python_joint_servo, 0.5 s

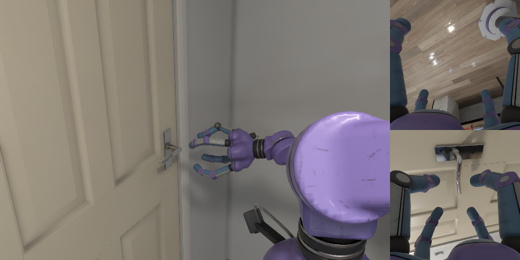R joints 9 24 105 16 -43 -102, 762 -410 1055, 97 -10 -21, -7 74 -67, 84, tips 0 -52 179, 52 0 179, 0 52 179, -52 0 179. L joints 0 140 116 -67 84 -97, 444 406 1226, 0 0 -100, 0 -100 0, 195, tips 0 110 179, 110 0 179, 0 -110 179, -110 0 179. Camera 489 728 1666, 23 -88 -42, -97 -24 -1
right.servo_j([0.155, 0.424, 1.834, 0.283, -0.748, -1.781])
right.gripper.move(0.084)
right.move_thumb(0.000, -0.052, 0.179)
right.move_index(0.052, 0.000, 0.179)
right.move_middle(0.000, 0.052, 0.179)
right.move_ring(-0.052, 0.000, 0.179)
left.servo_j([0.003, 2.441, 2.024, -1.175, 1.462, -1.688])
left.gripper.move(0.195)
left.move_thumb(0.000, 0.110, 0.179)
left.move_index(0.110, 0.000, 0.179)
left.move_middle(0.000, -0.110, 0.179)
left.move_ring(-0.110, 0.000, 0.179)

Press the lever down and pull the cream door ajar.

right.servo_j([0.215, 0.373, 1.745, 0.279, -0.712, -1.856])
right.gripper.move(0.057)
right.move_thumb(0.000, -0.036, 0.179)
right.move_index(0.037, 0.000, 0.179)
right.move_middle(0.000, 0.037, 0.179)
right.move_ring(-0.037, 0.000, 0.179)
left.servo_j([0.005, 2.439, 2.025, -1.176, 1.463, -1.688])
